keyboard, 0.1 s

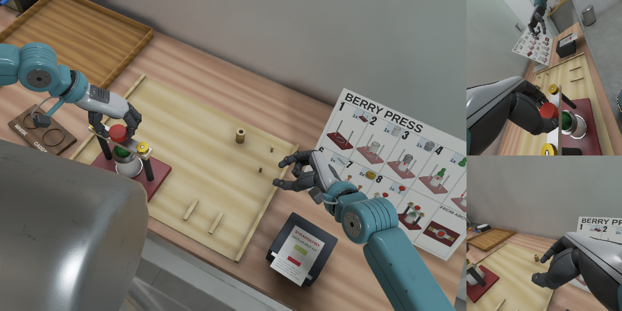R 137 735 402, -71 67 23, 31 0 95, 15, tips 15 25 125, 15 68 126, 7 44 74. L -217 770 516, 0 100 0, -99 0 -11, 33, tips 17 -23 125, 21 -71 125, 4 -70 125. Camera 960, 4 86 51, 100 -5 0

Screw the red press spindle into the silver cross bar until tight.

L> e5 x15 thumb 0 -1 -1
